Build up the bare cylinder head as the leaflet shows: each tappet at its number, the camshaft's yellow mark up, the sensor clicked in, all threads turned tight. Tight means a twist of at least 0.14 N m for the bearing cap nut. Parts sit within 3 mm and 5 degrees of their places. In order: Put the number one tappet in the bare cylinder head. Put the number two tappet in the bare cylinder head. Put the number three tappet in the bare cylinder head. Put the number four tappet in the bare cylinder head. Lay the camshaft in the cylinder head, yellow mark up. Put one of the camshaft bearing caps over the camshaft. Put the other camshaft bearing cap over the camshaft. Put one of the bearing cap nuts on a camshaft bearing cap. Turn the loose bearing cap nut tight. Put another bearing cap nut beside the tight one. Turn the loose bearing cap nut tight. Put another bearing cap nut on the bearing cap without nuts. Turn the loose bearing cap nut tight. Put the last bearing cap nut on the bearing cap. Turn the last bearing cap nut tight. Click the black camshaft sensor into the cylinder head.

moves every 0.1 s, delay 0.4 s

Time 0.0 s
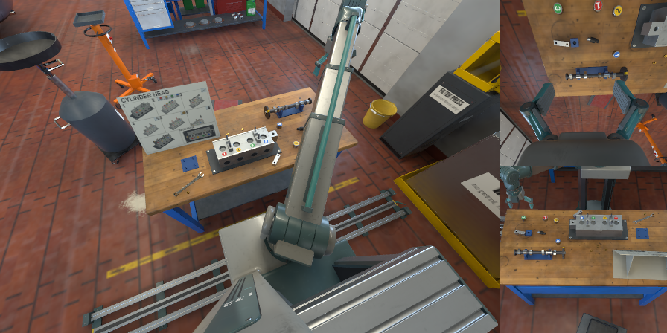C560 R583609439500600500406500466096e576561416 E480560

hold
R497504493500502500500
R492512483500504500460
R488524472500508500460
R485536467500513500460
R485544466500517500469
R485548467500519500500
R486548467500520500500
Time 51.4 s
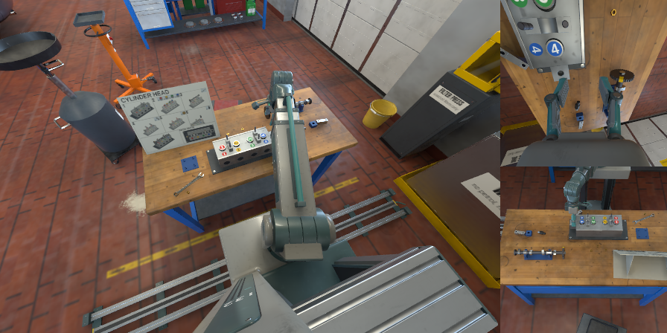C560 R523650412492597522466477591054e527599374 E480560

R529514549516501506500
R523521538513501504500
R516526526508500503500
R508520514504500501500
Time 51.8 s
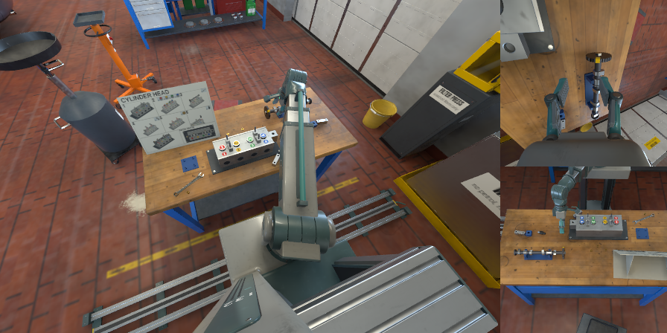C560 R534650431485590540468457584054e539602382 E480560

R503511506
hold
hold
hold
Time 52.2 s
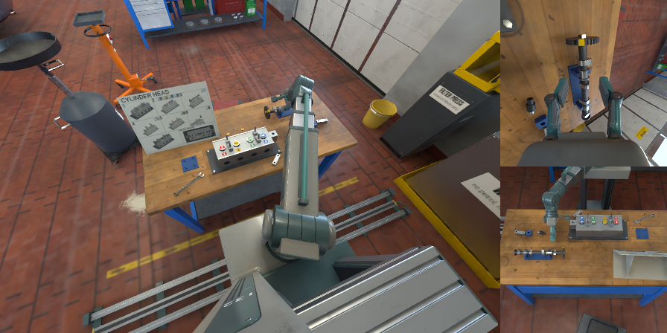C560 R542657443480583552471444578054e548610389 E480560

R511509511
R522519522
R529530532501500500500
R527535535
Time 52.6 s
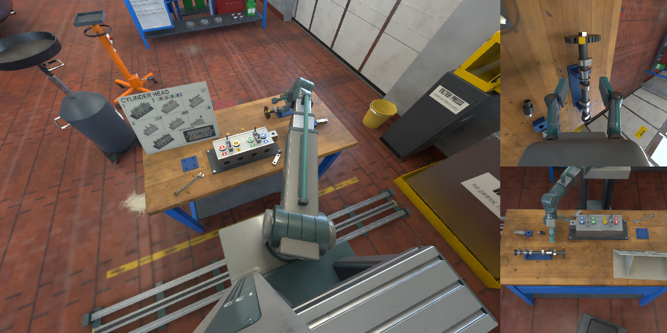C560 R542659444480583553471444577054e549613390 E480560

R519536533
R512534529
R504528523
R500521516
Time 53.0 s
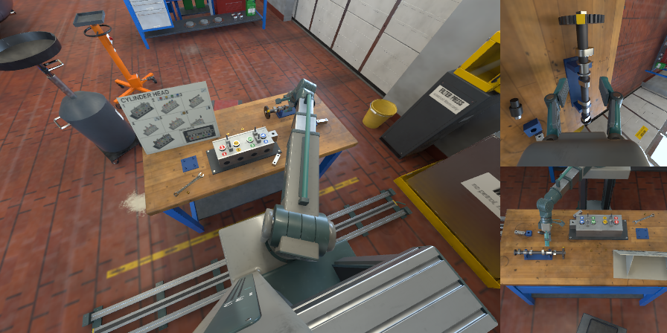C560 R549666452480582553471443577054e554618395 E480560

R498513509
R499507504500500501500
hold
hold
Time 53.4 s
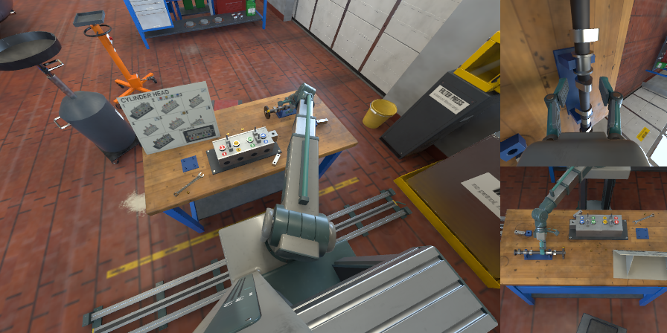C560 R553677462480582554471443577054e559628406 E480560

hold
R500500500500500500468
hold
hold
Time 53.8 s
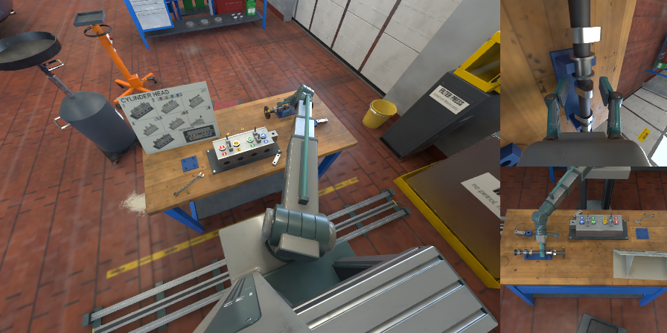C560 R553680463480582554472443577054e559631409 E480560

hold
hold
hold
hold
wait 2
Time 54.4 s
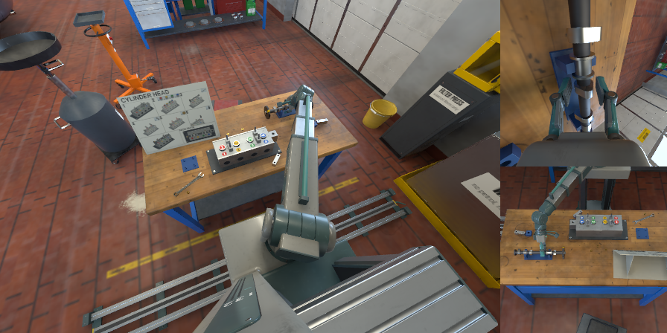C560 R553680463480582554472443577036e559631409 E480560

hold
R498482498
R495463495499500499500
R489446488497500498500
R483437478495500497500
R476446470494500497500
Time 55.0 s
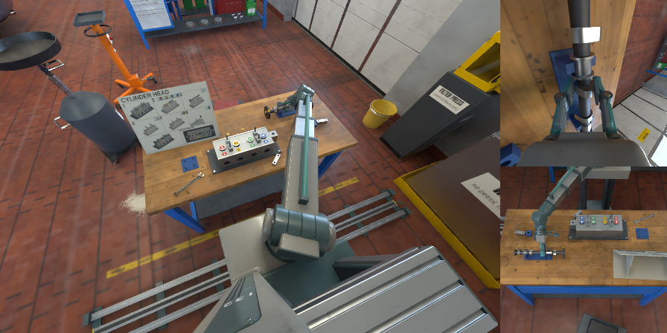C560 R553680463480582554472443577031e559631409 E480560

R469455465493500498500
R464467460493499498500
R462474457493499498500
R460478456493499497500
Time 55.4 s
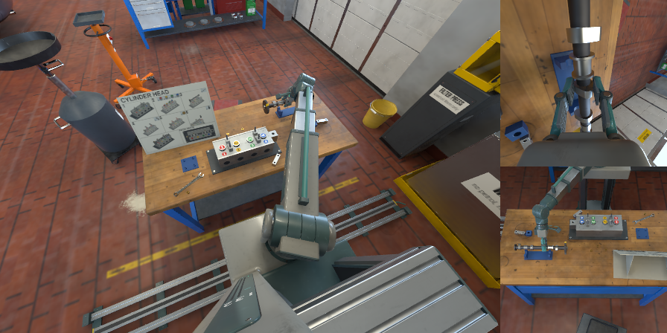C560 R549664459482585549470448580031e556618407 E480560

R460479455493500497500
R460479456492500497500
R460480455492500498500
R460480456492499498500
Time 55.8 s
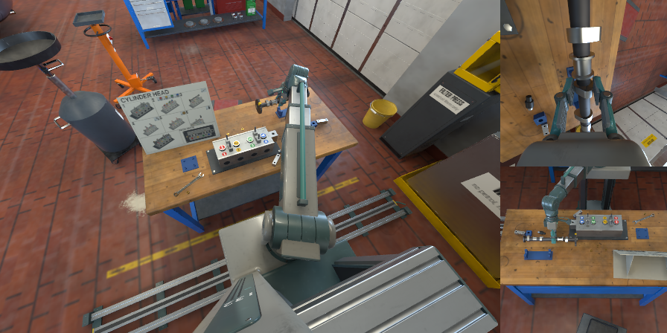C560 R537654445485590541468457584031e544606398 E480560

R459480455493499498500
R460480456493499498500
R459480455492500498500
R460480456492500498500
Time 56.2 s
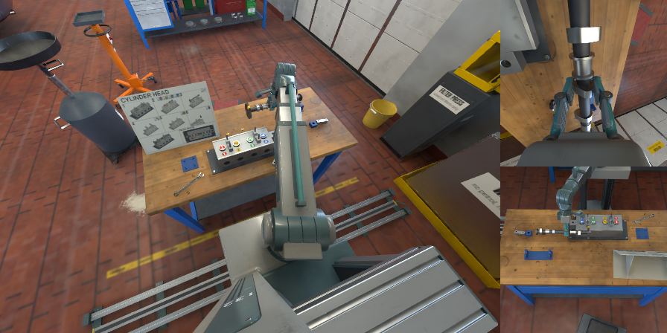C560 R523648430489594532467466588031e531599388 E480560

R460480456492499498500
R460480456492499497500
R460480456492499497500
R459483455492500498500
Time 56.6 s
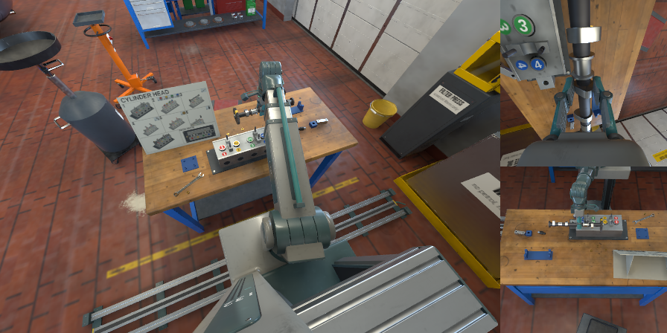C560 R508642414492597523466476591031e518594378 E480560

R460489456492499498500
R463504459492499498500
R468520464492499498500
R477535475493500498500
